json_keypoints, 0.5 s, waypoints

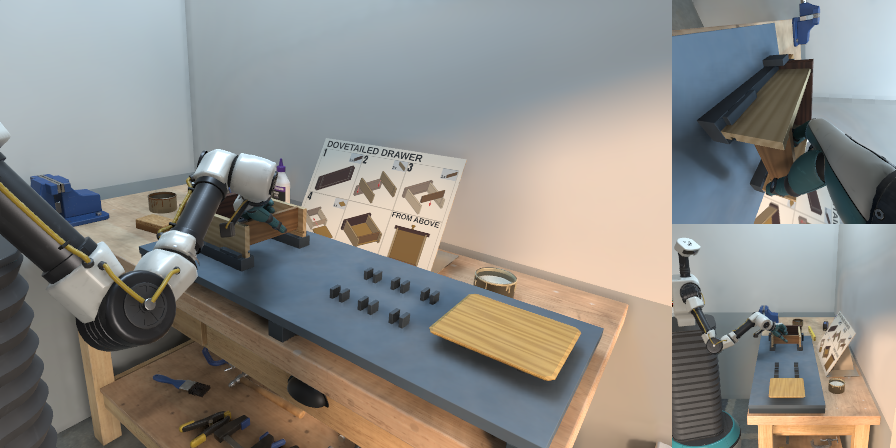R 562 -304 125, 70 -21 -69, 29 96 0, 57, tips 14 12 127, 24 86 129, 7 81 129, -11 42 99, -19 34 78. Base. Camera -281 -792 462, 88 34 -32, 38 -93 4
{"arm": {"points": [478.4, -279.2, 207.1, 550.6, -341.2, 124.5, 573.1, -267.5, 124.7], "thumb": [14.4, 11.6, 127.5], "index": [24.1, 86.1, 129.0], "middle": [6.6, 81.1, 128.6], "ring": [-10.6, 42.5, 98.6], "little": [-18.9, 34.2, 77.6]}, "base": [0.0, 0.0, 0.000]}

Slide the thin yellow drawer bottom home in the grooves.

{"arm": {"points": [479.0, -278.8, 207.7, 545.5, -359.5, 125.1, 579.3, -248.5, 125.4], "thumb": [15.4, -12.5, 123.5], "index": [21.0, 105.4, 123.9], "middle": [4.3, 106.3, 125.6], "ring": [-12.4, 107.1, 121.9], "little": [-27.9, 103.4, 102.2]}}
